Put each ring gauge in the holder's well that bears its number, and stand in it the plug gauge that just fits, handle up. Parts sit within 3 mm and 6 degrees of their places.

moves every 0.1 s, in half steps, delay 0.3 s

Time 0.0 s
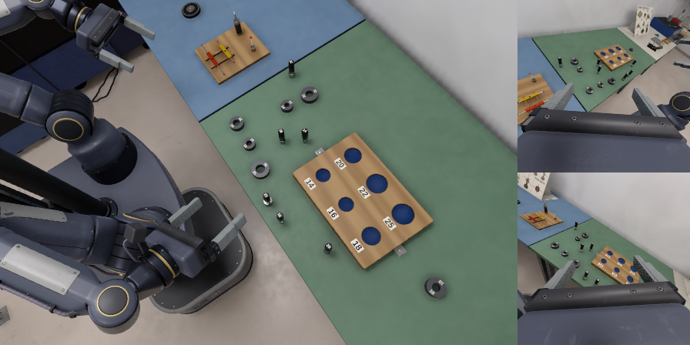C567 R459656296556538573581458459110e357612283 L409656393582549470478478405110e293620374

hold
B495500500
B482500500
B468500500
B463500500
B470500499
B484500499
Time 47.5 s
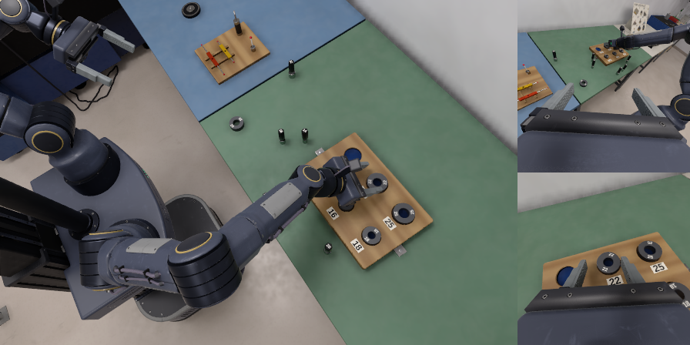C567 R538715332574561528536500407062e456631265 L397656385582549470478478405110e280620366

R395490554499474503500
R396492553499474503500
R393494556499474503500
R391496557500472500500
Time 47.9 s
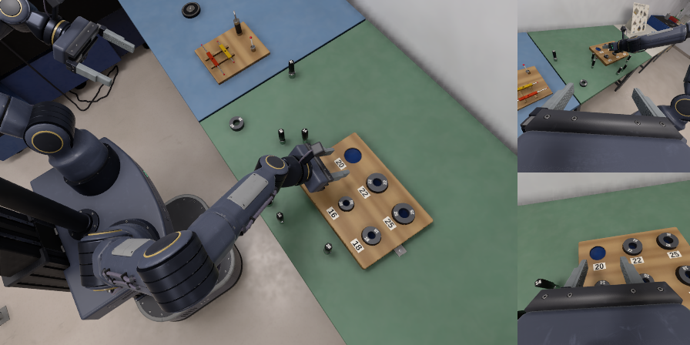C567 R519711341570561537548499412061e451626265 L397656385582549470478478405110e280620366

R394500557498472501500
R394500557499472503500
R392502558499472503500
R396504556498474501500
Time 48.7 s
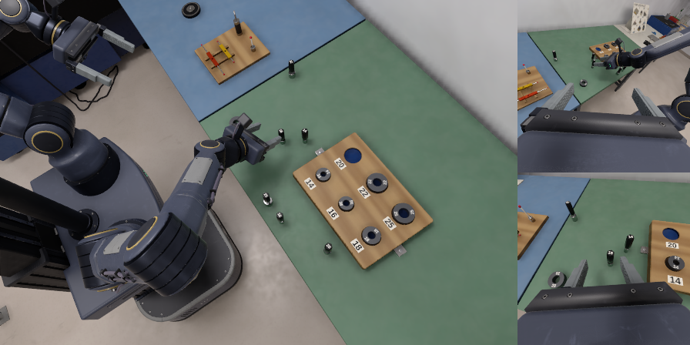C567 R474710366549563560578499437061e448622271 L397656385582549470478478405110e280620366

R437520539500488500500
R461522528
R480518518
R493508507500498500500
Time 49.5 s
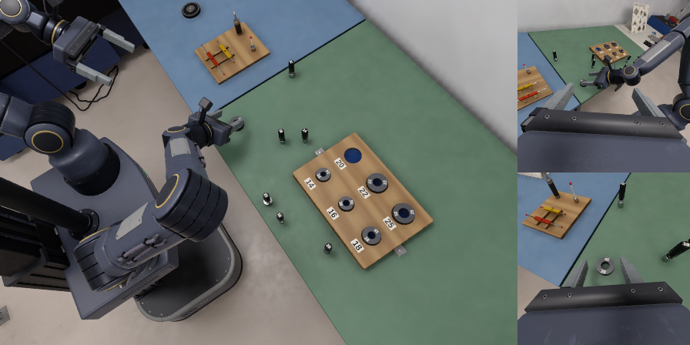C567 R449717382538564566587500451061e454629289 L397656385582549470478478405110e280620366

hold
R501500497
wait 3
R502514503
R505530508
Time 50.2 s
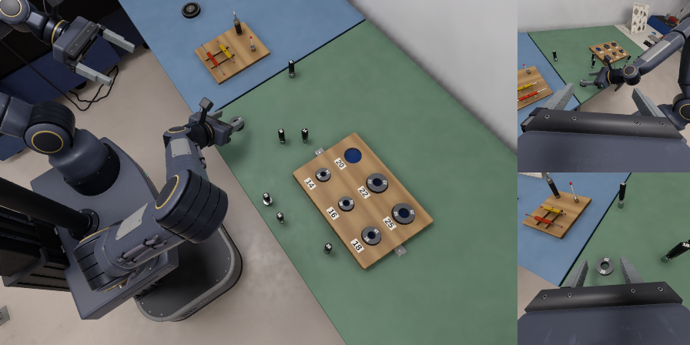C567 R449717382538564567587500451061e454629289 L397656385582549470478478405110e280620366

R508540512
R507542514
R505534511
R503522508500500500460
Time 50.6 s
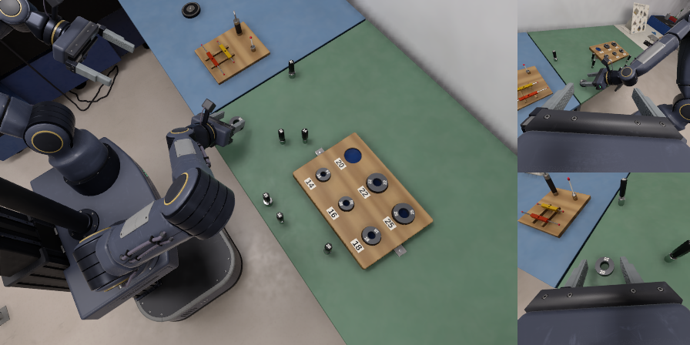C567 R450721383538565566587500451061e456632291 L397656385582549470478478405110e280620366

R501510502500500500460
R500502500502500499460
R499500498
hold
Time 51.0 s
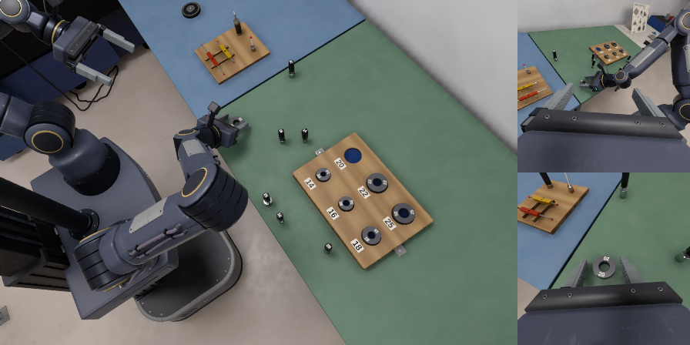C567 R451728386538565566587500451061e460639296 L397656385582549470478478405110e280620366

R499498498500500500460
R499498498500500500490
R499498498500500500490
R499498498500500500490
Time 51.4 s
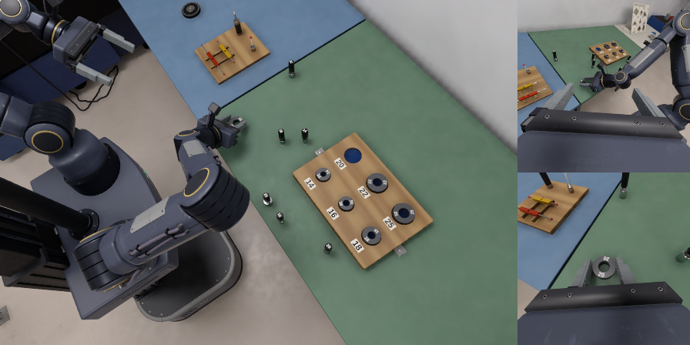C567 R451728385538564567587500451045e461640296 L397656385582549470478478405110e280620366

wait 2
R501478497500502500500
R505456497
R520434490500506500500
R538426482500510500500
R562430474500516500500
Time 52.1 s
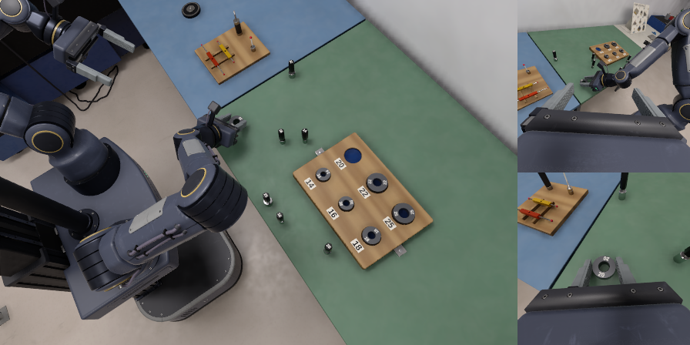C567 R452724385538564566587500450044e458636294 L397656385582549470478478405110e280620366

R582442465502518499500
R597456458502520499500
R606468454500524500500
R607480456500526500500
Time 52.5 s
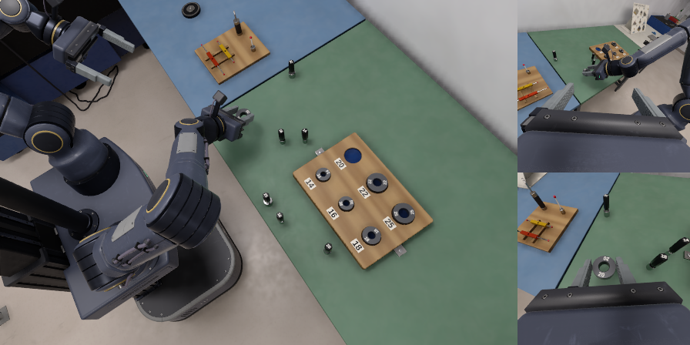C567 R462711381544565563582500443044e452626287 L397656385582549470478478405110e280620366

R609488455500526500500
R606494454501524497500
R604496454501524497500
R594500458500522500500
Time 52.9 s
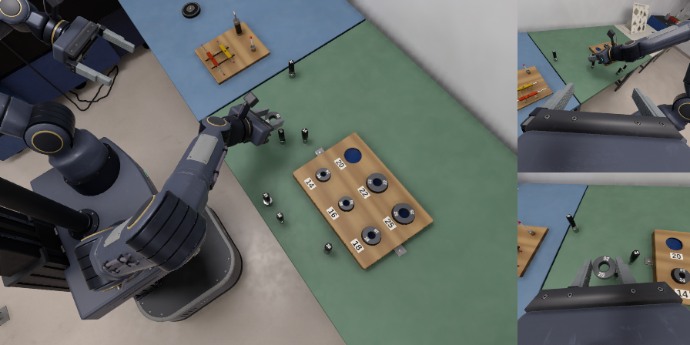C567 R487706371555565553569500428044e448621277 L397656385582549470478478405110e280620366

R583500463500520500500
R561502472500514500500
R543502482500510500500
R520500490
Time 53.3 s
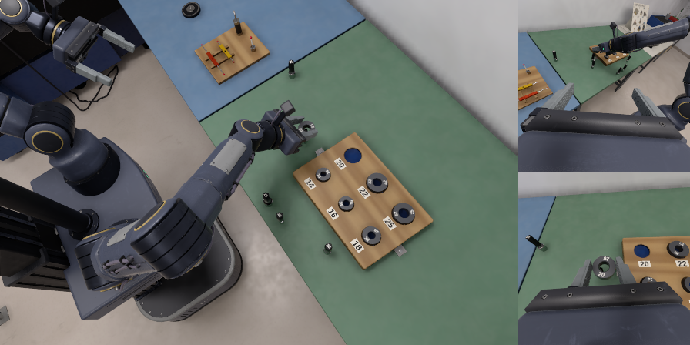C567 R506706363562564545558500419044e449623276 L397656385582549470478478405110e280620366

R504498495
hold
hold
hold
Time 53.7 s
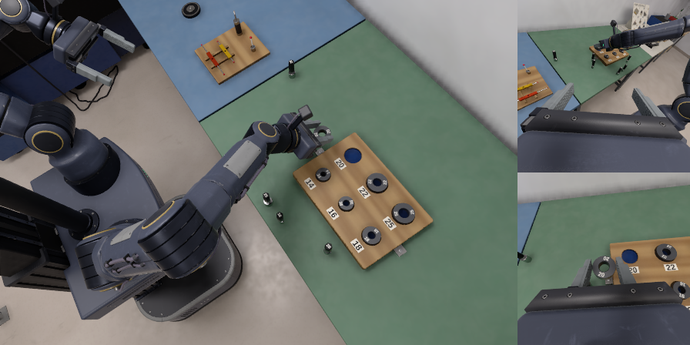C567 R514706360564565541553500415044e451624276 L397656385582549470478478405110e280620366

hold
R497496499
hold
hold
R497498499
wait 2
R518500491500502500500
R540506481499504503500
R563516473497506507500
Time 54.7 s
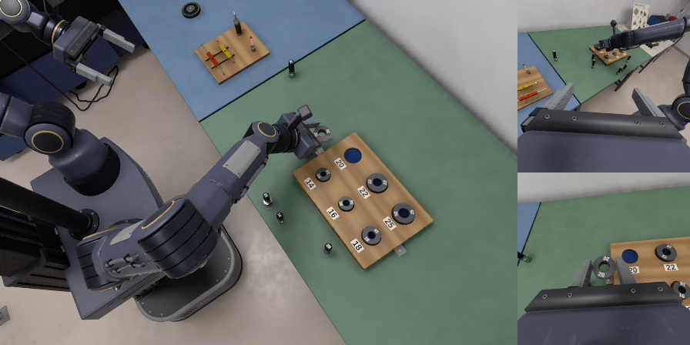C567 R513706360564565541553500415044e451625276 L397656385582549470478478405110e280620366

R573526469495508508500
R570538468495510508500
R557546474494508506500
R534544483498506504500
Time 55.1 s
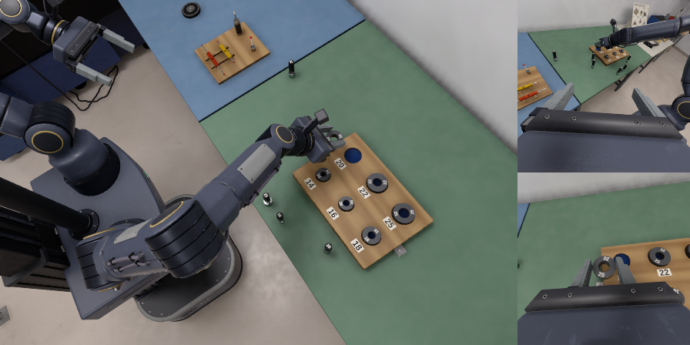C567 R526710355563568537550500413044e455628277 L397656385582549470478478405110e280620366

R514538493
R503526498500502500500
R499516498
R500508500501500497500
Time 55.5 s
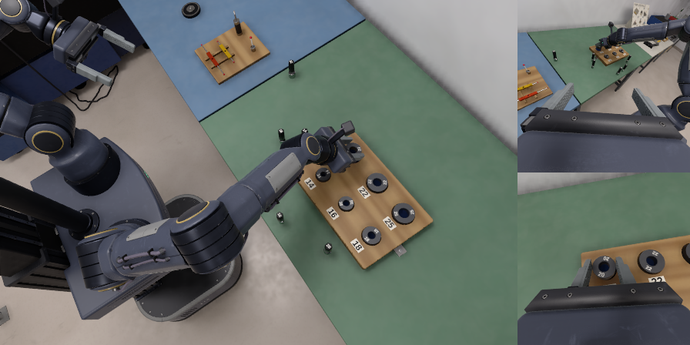C567 R534719352562571533546501411044e459634278 L397656385582549470478478405110e280620366

R500504500501500494500
R499504498505500490500
R494504499507500486500
R494502499505500490500
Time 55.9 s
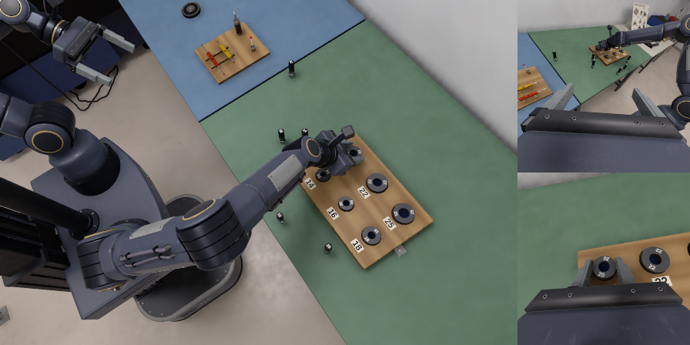C567 R535723352564570532545500411044e461637280 L397656385582549470478478405110e280620366

hold
hold
hold
R499500498500500500511
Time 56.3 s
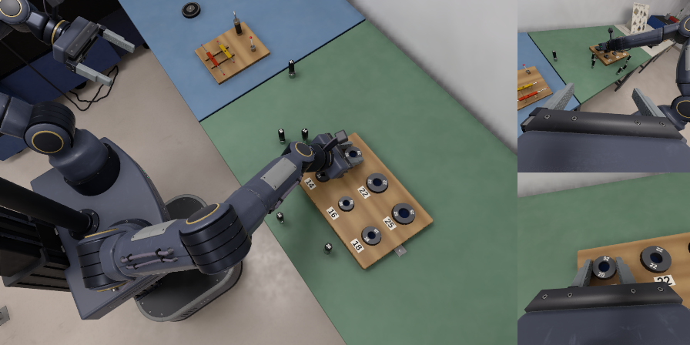C567 R534724352568564534545500411044e462638278 L397656385582549470478478405110e280620366

hold
hold
hold
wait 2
R493488497
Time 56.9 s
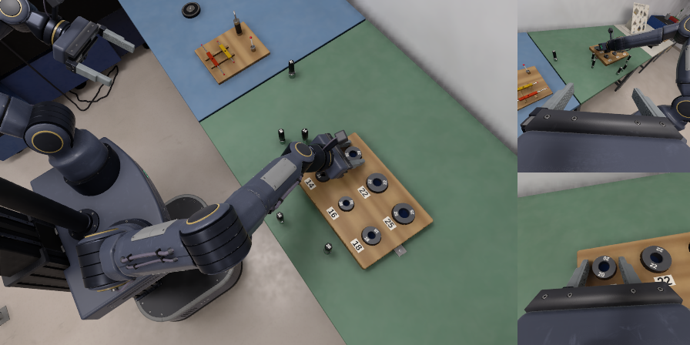C567 R534724352568564534545500411055e462638278 L397656385582549470478478405110e280620366

R485472495
R470452494502498499483
R453440495500496500500
R435440502500496500500
R414448515500496500500
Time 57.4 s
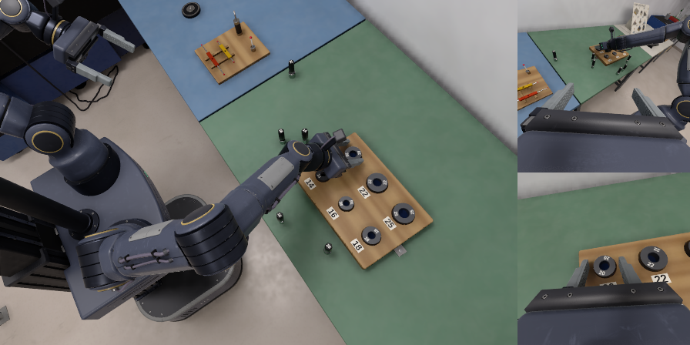C567 R532720351568564534545500411055e460636278 L397656385582549470478478405110e280620366

R401464524500494500500
R398478531500494500500
R397490536500494500500
R396498539500494500500
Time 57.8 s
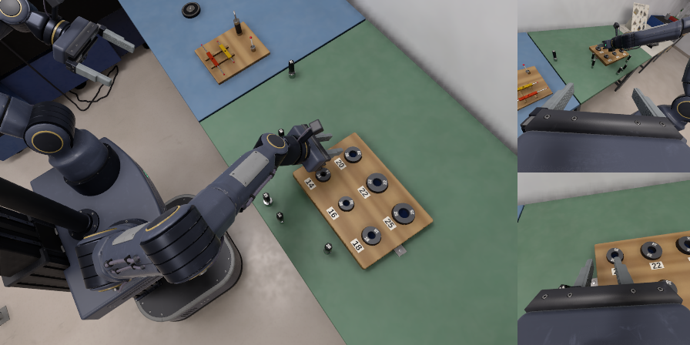C567 R517709353567564537548500412038e452625274 L397656385582549470478478405110e280620366

R403504537500494500500
R414506532
R435510525498498501500
R458514520
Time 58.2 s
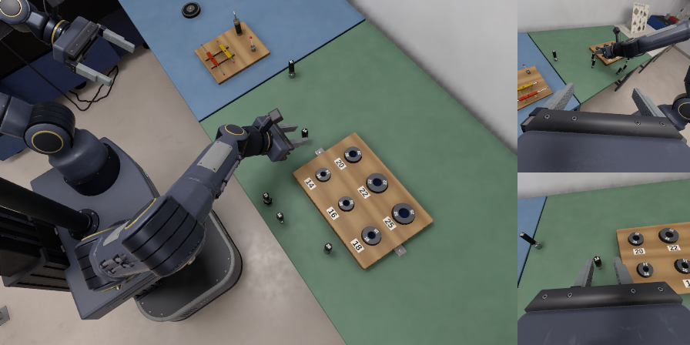C567 R495707361566564540552500415038e447621276 L397656385582549470478478405110e280620366

R478514514501498502500
hold
hold
hold
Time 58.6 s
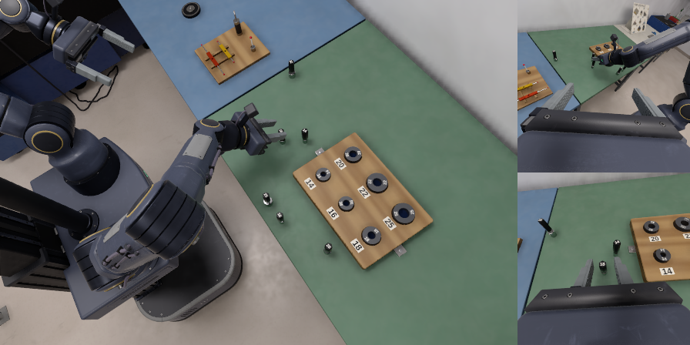C567 R483710366565564541554500416038e448621283 L397656385582549470478478405110e280620366

hold
hold
R501500497
hold
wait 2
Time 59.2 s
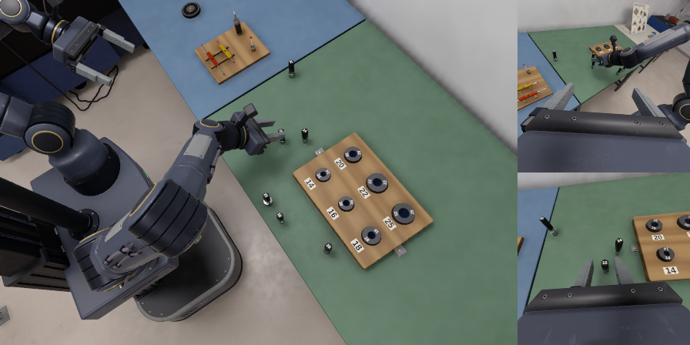C567 R483710366564564541554500416038e448621283 L397656385582549470478478405110e280620366

R503514501
R509530503
R514540507
R514540510500502500500
R510532508
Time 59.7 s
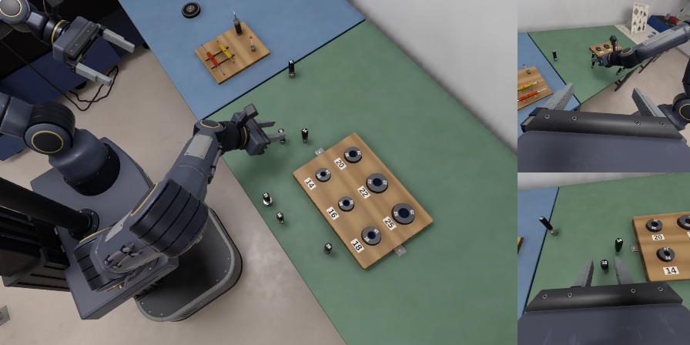C567 R484712366564564541554500416038e449622283 L397656385582549470478478405110e280620366

R507522503
R503510501
hold
hold
